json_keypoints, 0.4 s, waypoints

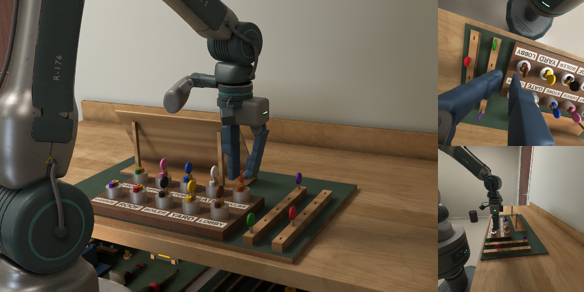R 449 47 122, -1 2 -100, -34 94 2, 18. Camera -228 -723 498, 61 74 -30, 76 -65 -5
{"arm": {"points": [449.8, 44.9, 241.9, 455.1, 29.3, 121.5, 442.1, 65.0, 122.3]}}

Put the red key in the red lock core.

{"arm": {"points": [492.7, -44.0, 238.0, 499.0, -61.7, 118.0, 486.1, -26.0, 118.0]}}
